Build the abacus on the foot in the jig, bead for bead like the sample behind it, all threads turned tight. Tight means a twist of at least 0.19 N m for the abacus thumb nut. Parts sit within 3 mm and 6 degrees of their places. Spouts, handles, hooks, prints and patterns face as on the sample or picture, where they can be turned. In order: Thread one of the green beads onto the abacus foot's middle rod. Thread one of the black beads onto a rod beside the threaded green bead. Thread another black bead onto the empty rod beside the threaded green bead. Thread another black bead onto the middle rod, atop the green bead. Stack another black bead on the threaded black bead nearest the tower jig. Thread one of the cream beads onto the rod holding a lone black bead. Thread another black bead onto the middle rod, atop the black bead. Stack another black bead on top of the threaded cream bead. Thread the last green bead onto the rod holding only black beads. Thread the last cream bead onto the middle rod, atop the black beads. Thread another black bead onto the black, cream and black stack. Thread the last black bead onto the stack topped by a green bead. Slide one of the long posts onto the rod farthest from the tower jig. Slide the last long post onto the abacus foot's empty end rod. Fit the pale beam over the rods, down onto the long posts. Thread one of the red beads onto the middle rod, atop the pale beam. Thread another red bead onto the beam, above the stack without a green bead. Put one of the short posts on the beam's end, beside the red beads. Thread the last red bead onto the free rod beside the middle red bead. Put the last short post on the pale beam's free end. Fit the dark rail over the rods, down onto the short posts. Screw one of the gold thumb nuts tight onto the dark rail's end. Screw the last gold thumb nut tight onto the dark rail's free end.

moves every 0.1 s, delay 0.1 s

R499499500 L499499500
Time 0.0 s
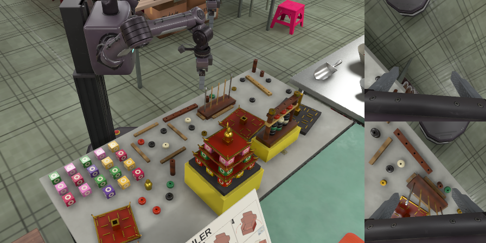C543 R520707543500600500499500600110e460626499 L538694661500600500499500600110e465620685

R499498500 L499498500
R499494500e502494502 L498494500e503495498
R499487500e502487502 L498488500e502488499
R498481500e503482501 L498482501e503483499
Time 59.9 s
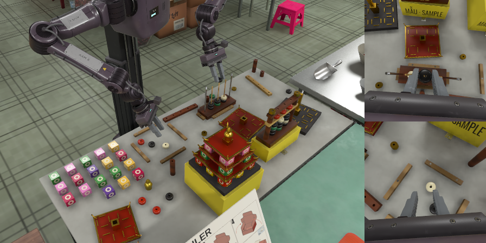C543 R476733485549587490479500402031e379633504 L542706543531587461423500437027e557620630

R481515494
R491507497
R496502500500499500500
R499499501
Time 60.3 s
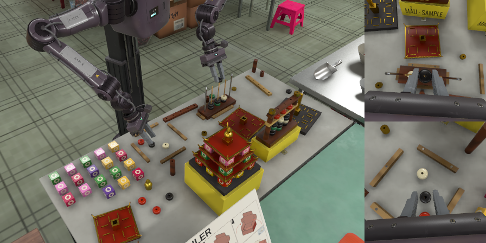C543 R469739483549587491481500402031e377631505 L542706543532587461423500437027e557620630

hold
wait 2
L500499502
R501498502 L501499503
R501498503
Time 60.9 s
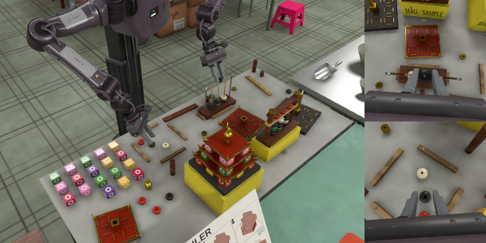C543 R468739483549587491482500402031e377631505 L542706543532587461423500437027e557620630

R501499502
hold
hold
R499500501500500500515 L499503501
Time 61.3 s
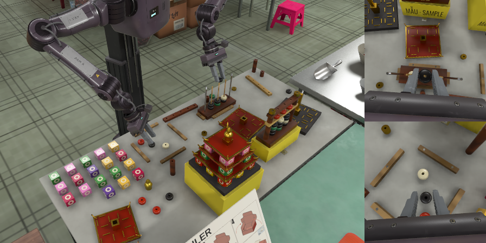C543 R469739483549587491482500402031e378631505 L542706544531587461423500437027e557620630

R499502501 L499506502
R500504502e507498492 L499507502
R500506502e509497492 L500507501
R499508502e510499491 L500508501
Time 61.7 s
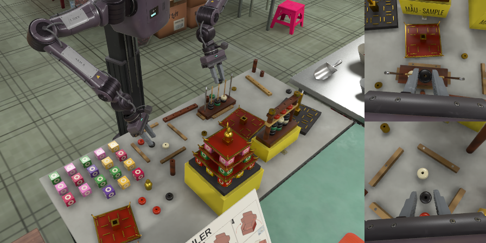C543 R469740483549587491482500402034e379630504 L542709544532587461423500437027e557621630

R499509501e510500491 L500511502
R499511501e511501491 L499521502
R500511501e511502491 L499531501
R500507501 L500538501
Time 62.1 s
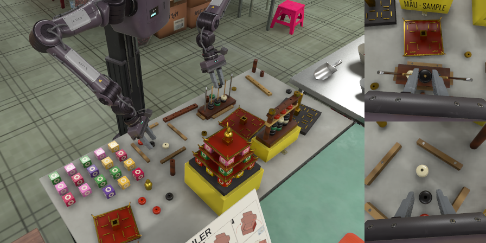C543 R469745483549587491482500402046e383630501 L542717544531587462423500437027e557625629

L500538501
L499530502
L499520502
L499510501
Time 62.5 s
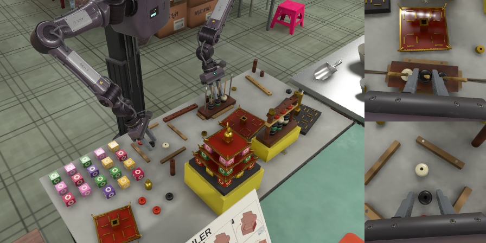C543 R469747483549587491482500402046e384630499 L542732544532587461423500437027e556634627

hold
hold
hold
R500499502499500500460 L500499502500500500510
R500499502500500500460 L500499502500500500504
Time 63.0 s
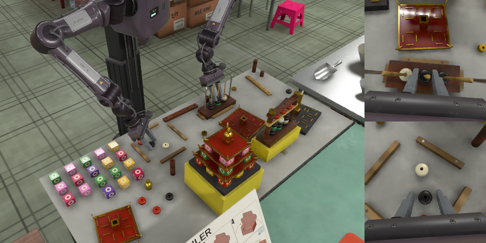C543 R469747483549587491482500402046e384630499 L542733544532587461423500437027e556635627

R500499501500500500460
hold
R499499501500500500462
hold
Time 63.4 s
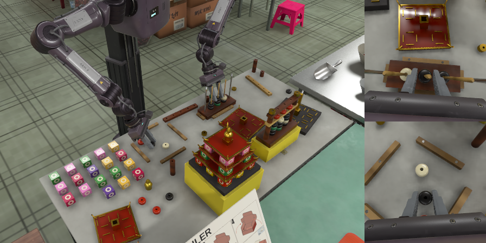C543 R469747483549587491482500402027e384630499 L542733544531587462423500437031e556635627

hold
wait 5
R502488502 L498489503500500500507
R506476504500501500500 L495478507
R517467508500504500500 L491474519
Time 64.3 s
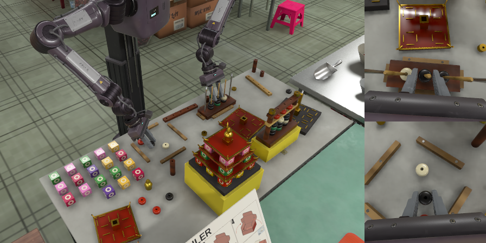C543 R469746483549587491482500402027e383630500 L542733544531587462423500437031e556634627

R528463513500506500500 L489476532
R535465517499508500500 L501483540e508485531
R538470519499509500500 L517492543e510486541
R540473522500510500500 L529499541
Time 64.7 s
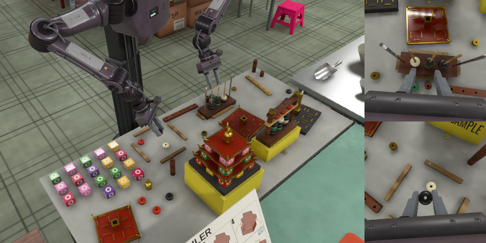C543 R478732487549587488475500403027e382629501 L539722553531587461422500437038e559628636

R541475524500510500500 L536502536
R540478525500510500500 L541504532
R540479527500510500500 L543506528
R539481528500510500500 L544507527
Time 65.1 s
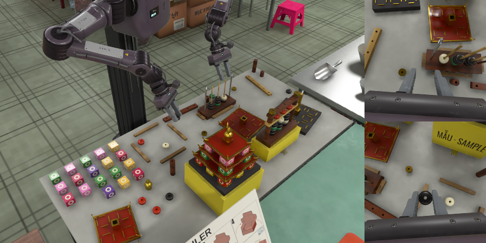C543 R498720497546587479459500409027e397632491 L555722571531587462423500437038e562625659

R539483530500510500500e577497482 L544508525e494499530
R539484531500510500500 L542508523e496503524
R539484532500510500500 L537507520e494512524
R537487535500510500500e585489511 L527506517e496511518
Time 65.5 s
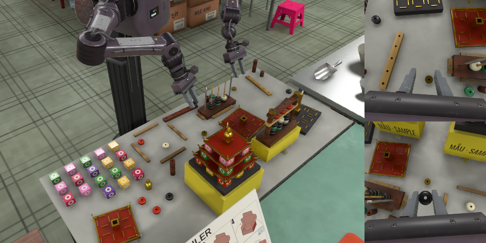C543 R515712510543586473447500415027e429631484 L574726582531587462422500437038e560626673

R536488537500510500500e583477522 L517504512e498504508
R535489537500511500500e577469532 L508502506
R534491537501511500500e570466542
R533494539500510500500e561466549
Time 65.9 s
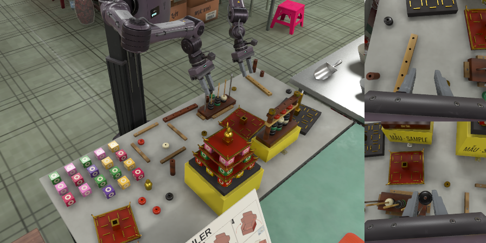C543 R532707525538586467434500425027e464623492 L583728587531587461422500437038e558629679

R531495540500509500500e553471555
R526498540500507500500e542476555
R521501537501505499500e531479552
R514503528501503499500e521487541
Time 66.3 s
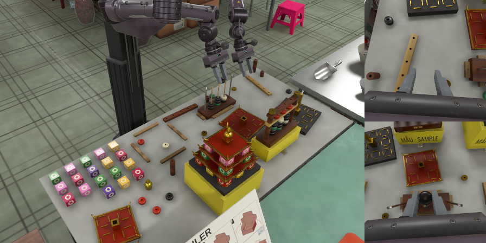C543 R546705542532587462424499435027e488609515 L583729587531587462423500437038e558629679

R508502519e512496525
R502501509500500500500
hold
hold
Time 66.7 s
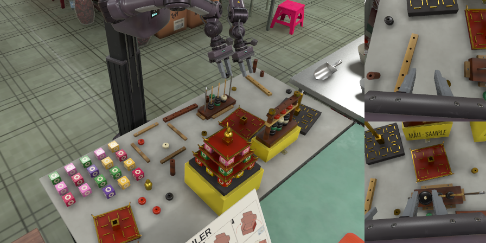C543 R551706551531587461422500437027e494605528 L583729587531587461423500437038e558629679

hold
hold
hold
R498500499 L498499499
R497500498
